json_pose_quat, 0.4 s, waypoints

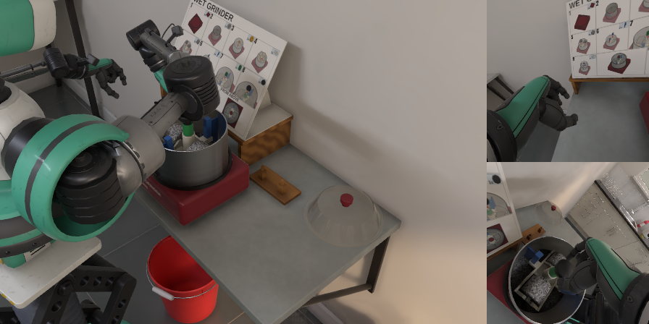R 484 8 267, 0 0 -100, 3 -100 0, 30, tips 15 15 124, 14 76 125, 7 45 63, -10 43 56, -22 41 51. L 527 320 196, 31 -29 -91, -92 -33 -20, 24, tips 15 -20 124, 15 -74 125, 6 -43 74, -10 -41 66, -21 -39 60. Base. Camera -285 -747 1050, 60 45 -67, 60 -80 0
{"right": {"position": [0.484, 0.008, 0.267], "rotation": [0.000, 1.000, 0.017, -0.002], "gripper": 0.030, "thumb": [0.015, 0.015, 0.124], "index": [0.014, 0.076, 0.125], "middle": [0.007, 0.045, 0.063], "ring": [-0.010, 0.043, 0.056], "little": [-0.022, 0.041, 0.051]}, "left": {"position": [0.527, 0.320, 0.196], "rotation": [0.028, 0.787, -0.577, 0.215], "gripper": 0.024, "thumb": [0.015, -0.020, 0.124], "index": [0.015, -0.074, 0.125], "middle": [0.006, -0.043, 0.074], "ring": [-0.010, -0.041, 0.066], "little": [-0.021, -0.039, 0.060]}, "base": [0.000, 0.000, 0.000]}

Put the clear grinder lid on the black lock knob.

{"right": {"position": [0.496, -0.011, 0.294], "rotation": [-0.001, 1.000, 0.010, 0.000], "gripper": 0.031, "thumb": [0.015, 0.014, 0.125], "index": [0.014, 0.077, 0.125], "middle": [0.007, 0.044, 0.072], "ring": [-0.010, 0.040, 0.063], "little": [-0.022, 0.039, 0.057]}}
